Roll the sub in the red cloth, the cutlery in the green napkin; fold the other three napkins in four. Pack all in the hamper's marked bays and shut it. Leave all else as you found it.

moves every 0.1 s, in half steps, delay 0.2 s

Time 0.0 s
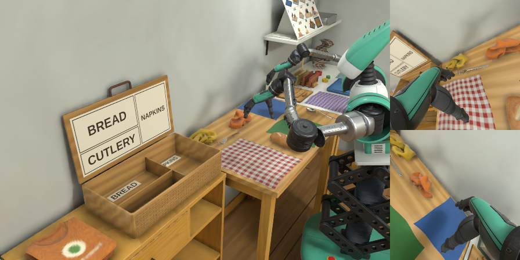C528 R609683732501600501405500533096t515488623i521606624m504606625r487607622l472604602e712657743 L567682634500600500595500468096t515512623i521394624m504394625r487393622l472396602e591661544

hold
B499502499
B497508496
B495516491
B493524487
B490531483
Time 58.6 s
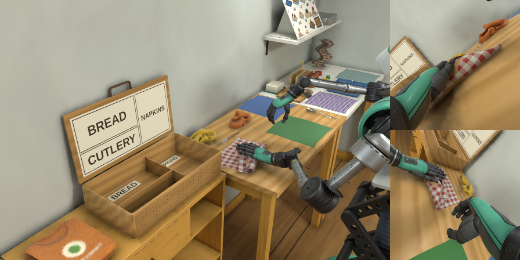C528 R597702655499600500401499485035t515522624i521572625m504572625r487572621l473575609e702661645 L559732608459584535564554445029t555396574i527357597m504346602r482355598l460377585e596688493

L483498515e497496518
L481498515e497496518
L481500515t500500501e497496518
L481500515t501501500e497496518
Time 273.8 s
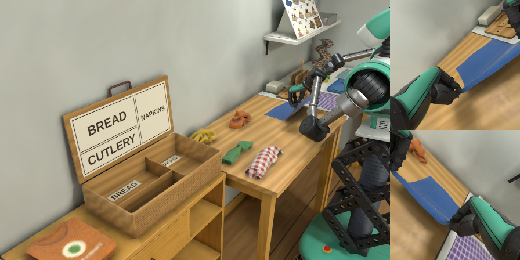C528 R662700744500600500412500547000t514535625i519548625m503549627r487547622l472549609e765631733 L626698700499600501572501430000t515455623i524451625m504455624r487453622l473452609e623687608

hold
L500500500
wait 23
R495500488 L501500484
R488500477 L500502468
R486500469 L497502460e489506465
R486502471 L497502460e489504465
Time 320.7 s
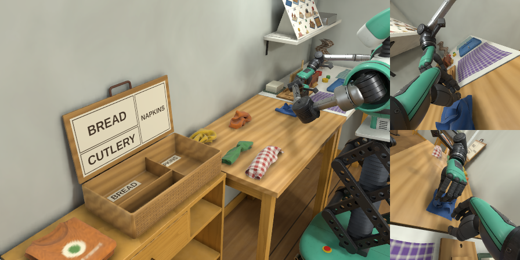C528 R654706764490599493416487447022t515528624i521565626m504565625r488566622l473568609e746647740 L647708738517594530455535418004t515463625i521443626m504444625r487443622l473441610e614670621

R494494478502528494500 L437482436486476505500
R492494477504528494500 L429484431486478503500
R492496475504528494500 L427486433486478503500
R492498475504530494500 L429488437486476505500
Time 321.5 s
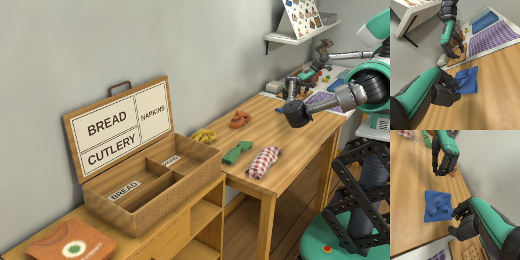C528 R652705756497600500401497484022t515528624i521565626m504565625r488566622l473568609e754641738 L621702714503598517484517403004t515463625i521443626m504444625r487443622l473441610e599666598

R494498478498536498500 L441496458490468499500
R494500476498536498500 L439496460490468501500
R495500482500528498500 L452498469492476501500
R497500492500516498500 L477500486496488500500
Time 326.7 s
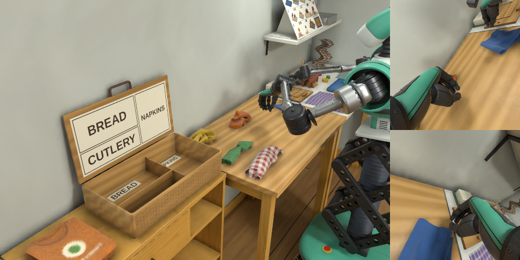C528 R630711768494598517468482593003t515538624i521556626m504556625r488557622l472558609e726659739 L590700690498600505540506409004t515463625i521443626m504444625r487443622l473441610e596663580

hold
R491486485498488498500t500497500i500503500m500503500r500503500l500503500 L479500488500494500500t500502500i500498500m500498500r500498500l500498500
R482474467496476496500t500491500i500508500m500509500r500508500l500508500 L458500475498486500500t500507500i500493500m500492500r500492500l500494500
R473470458494470496500t500486500i500513500m500513500r500512500l500509500 L450500470498482498500t500513500i500488500m500487500r500488500l499488500
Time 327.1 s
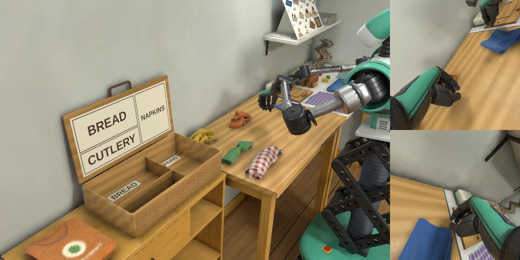C528 R629710767494599516466483592005t515537624i521557626m504557625r488558622l472559609e725659739 L588700690498600505542505409005t515463625i521443626m504443625r487443622l473441610e596663580

R471472456494470496500t500484500i500516500m500514500r500515500l499515500 L452500471500482498500t500516500i500485500m500486500r500485500l500488500
R469476454494468496500t500487500i500513500m500512500r500513500l500513500 L452500473500482500500m500490500l500490500
R466480452494468496500t500493500i500507500l500509500 L452498477498480500500l500493500
R464482450494470496500 L454498479498480500500
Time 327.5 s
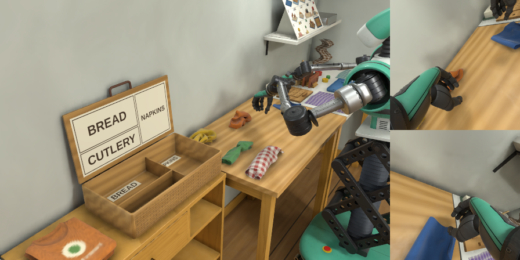C528 R623705757494599510446488583039t515520624i521574626m504573625r488574622l472575609e724657739 L578700684498600504553505415036t515479625i521427626m504428625r487427622l473427610e596662576

R462486449496470496500e476494502 L456498481498482500500
R462490445496468496500 L457500483498486500500
R458492443498466496500 L459500485498488498500
R454494441498464496500 L461500487498488498500e496488498
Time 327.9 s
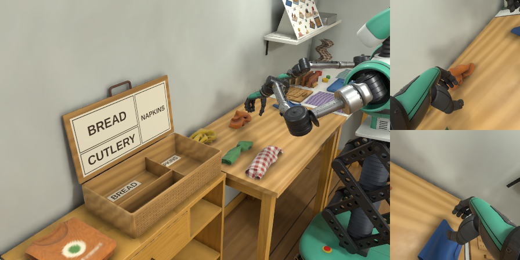C528 R615702747496600505428493569044t515517624i521576626m504577625r488578622l472579609e719657740 L569700680498600502563503423040t515481625i521426626m504426625r487425622l472423610e595661575

R449496438498464496500 L463502489498488498500
R447494436498464496500 L463502489500488500500
R445494434498464496500 L463504491500488500500
R441496432498464496500 L465504493498488498500
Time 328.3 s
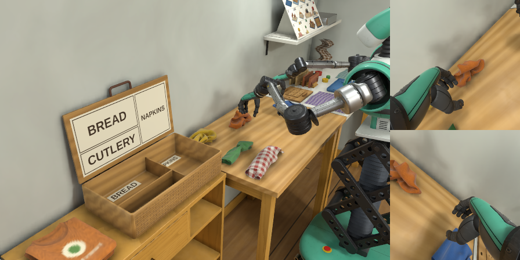C528 R606701736498600502414497551044t515517624i521576626m504577625r488578622l472579609e710657738 L561700677499600501569501428040t515481625i521426626m504426625r487425622l472423610e594660575

R443498434498466498500 L470502496498488498500
R465498456498478500500 L480502497
hold
R500498500
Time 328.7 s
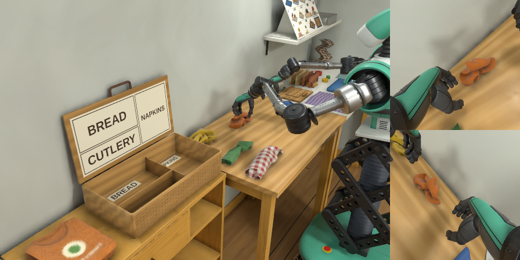C528 R594701721500600500404500528044t515517624i521576626m504577625r488578622l472579609e700658734 L554701676500600500575500434040t515481625i521426626m504426625r487425622l472423610e594660577

R502500502500502500500
hold
hold
L494500527502512502500
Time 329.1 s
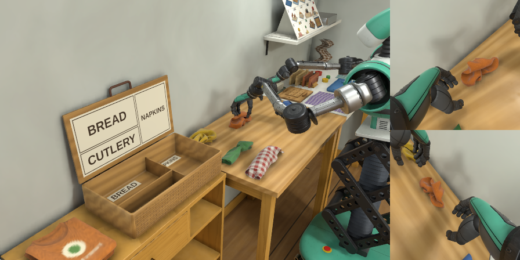C528 R594701721500600500404500528044t515517624i521576626m504577625r488578622l472579609e699658734 L554701676500600500575500434040t515481625i521426626m504426625r487425622l472423610e594660577

L490500553506526504500
L487500563506534504500
L486502559506534506500
L488504555508534505500
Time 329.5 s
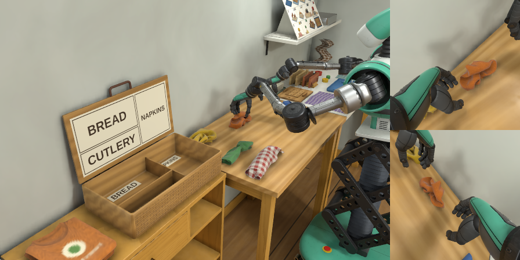C528 R594701721500600500404500528044t515517624i521576626m504577625r488578622l472579609e699658734 L553701683499600502567503425040t515481625i521426626m504426625r487425622l472423610e594660583

L490504549508534505500
L489506543508532505500
L491508539508532503500
L492510531508534503500
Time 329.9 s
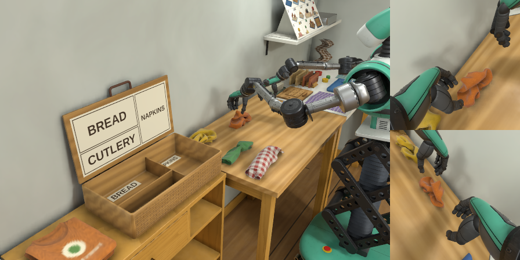C528 R594701721500600500404500528044t515517624i521576626m504577625r488578622l472579609e699658734 L550703695497600508544509410040t515481625i521426626m504426625r487425622l472423610e595660591

L496510524508532505500
L495514520506522504500
L497522516502514502500
L499530514500508500500
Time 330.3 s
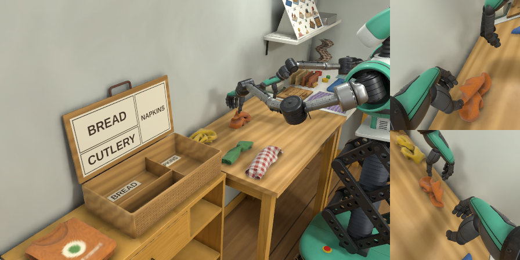C528 R594701722500600500404500528044t515517624i521576626m504577625r488578622l472579609e699658734 L549705701497599513525514404040t515481625i521426626m504426625r487425622l472423610e596660598

L499536512500508500500
L499542508500508500500
L500542504500508502500
L500528502
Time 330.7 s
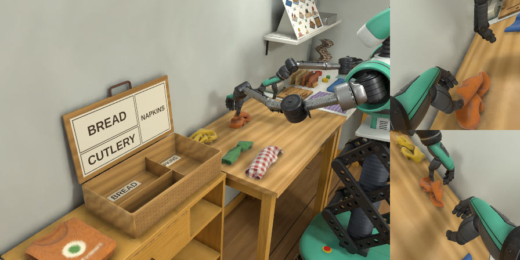C528 R594701722500600500404500528044t515517624i521576626m504577625r488578622l472579609e699658734 L549712704498599513518514403040t515481625i521426626m504426625r487425622l472423610e599661604

hold
hold
hold
hold
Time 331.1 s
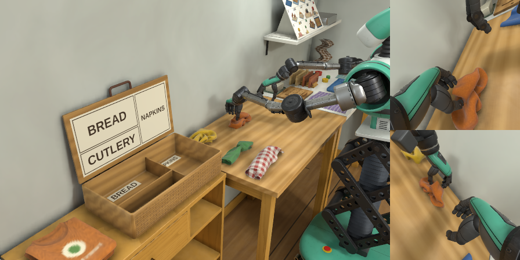C528 R594701721500600500404500528044t515517624i521576626m504577625r488578622l472579609e699658734 L549716704498599513515514402040t515481625i521426626m504426625r487425622l472423610e600662606

hold
Lt500493500i500506500m500505500r500506500l500503500
hold
Lt500493500i500506500m500505500r500506500l500503500
Lt500494500i500506500m500505500r500506500l500504500
Lt500495500i500506500m500505500r500506500l500504500
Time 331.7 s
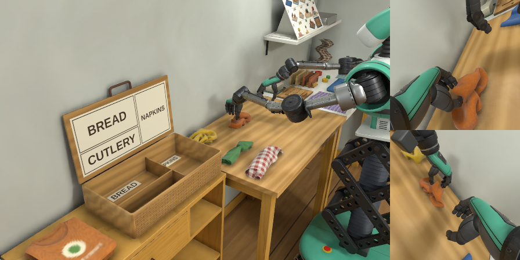C528 R594701722500600500404500528044t515517624i521576626m504577625r488578622l472579609e699658734 L549717704498599513515514402026t515474625i521433626m504432625r487432622l472427610e600662606

Lt500495500i500506500m500506500r500506500l500504500
Lt500495500i500506500m500506500r500506500l500506500
Lt500495500i500506500m500506500r500506500
Lt500494500i500507500m500506500r500506500l500506499
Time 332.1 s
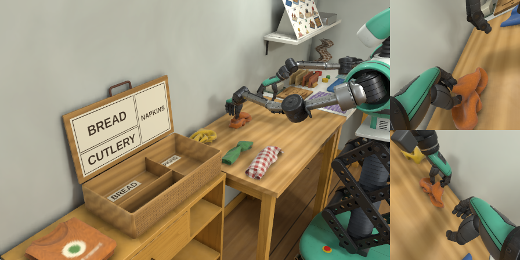C528 R594701722500600500404500528044t515517624i521576626m504577625r488578622l472579609e699658734 L549717704498599513515514402014t515468625i521439626m504438626r487439622l472432610e600662606

Lt500494500i500507500m500506500r500506500l500507499
Lt500494499i500507499m500506499r500506500
Lt500494499i500508498m500506499r500506499l501505500
Lt500493500m500506500r500506499l501504500
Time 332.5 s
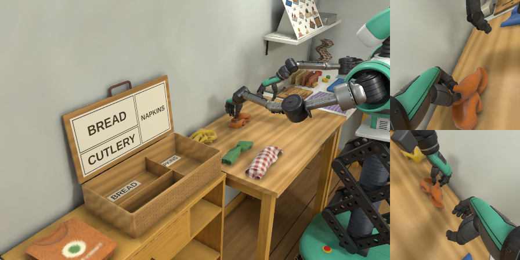C528 R594701722500600500404500528044t515517624i521576626m504577625r488578622l472579609e699658734 L549717704498599513515514402000t515462625i521447626m504446626r487447622l472440609e600662606

Lm500505500l500504500
Lt501496499i500503499m500501500l500506500
Lt501488495i499508497m501503498l500507500
Lt502482493i498511496m501504497
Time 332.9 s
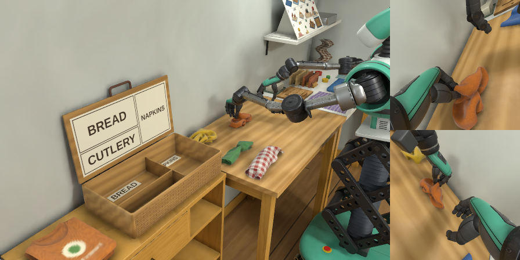C528 R594701722500600500404500528044t515517624i521576626m504577625r488578622l472579609e699658734 L549717704498599513515514402000t514461626i522448626m504450626r487453621l472447609e600662606

Lt502478491i498513495m501505497
hold
hold
hold
